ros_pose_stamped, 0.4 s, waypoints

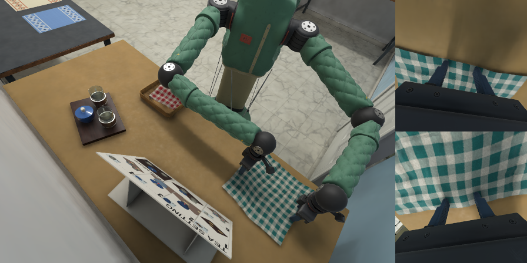R 818 155 813, 0 0 -100, 89 -45 0, 55. L 939 395 813, 0 0 -100, 90 -44 0, 55. Base. Camera 1288 -20 1618, -57 -9 -81, -32 94 12
right_pose: {position: {x: 0.8182, y: 0.1552, z: 0.8132}, orientation: {x: -0.851, y: -0.525, z: -0.001, w: 0.001}}
right_gripper: {position: 0.0550}
left_pose: {position: {x: 0.9387, y: 0.3948, z: 0.8132}, orientation: {x: 0.849, y: 0.528, z: 0.000, w: 0.000}}
left_gripper: {position: 0.0554}
base: {forward: 0.0000, left: 0.0000, turn_left: 0.000}

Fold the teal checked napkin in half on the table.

right_pose: {position: {x: 0.8181, y: 0.1543, z: 0.8095}, orientation: {x: -0.852, y: -0.523, z: 0.000, w: 0.000}}
right_gripper: {position: 0.0351}
left_pose: {position: {x: 0.9398, y: 0.3956, z: 0.8100}, orientation: {x: 0.849, y: 0.528, z: 0.000, w: -0.002}}
left_gripper: {position: 0.0355}
base: {forward: 0.0003, left: -0.0001, turn_left: 0.000}
